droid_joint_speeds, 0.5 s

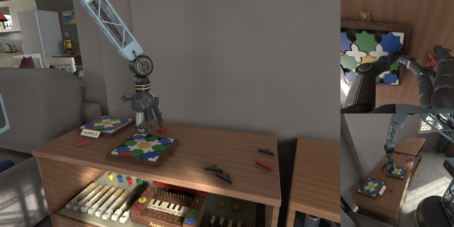R joints 11 55 -27 102 43 33 -45, 641 -336 48, 2 0 -100, 94 -33 2, 6, tips 0 -16 176, 30 94 177, 0 13 179, -30 94 177. Torso joints 510. Base. Camera -278 -477 422, 95 4 -31, 3 -100 -4

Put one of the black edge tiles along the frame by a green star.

[0.00, 0.00, 0.00, 0.00, 0.00, 0.00, 0.00, 1.00, 0.000, -0.013, 0.004, 0.000, 0.036, -0.020, 0.000, 0.021, 0.008, 0.000, 0.036, -0.020, 0.000, 0.000, 0.000, 0.000]
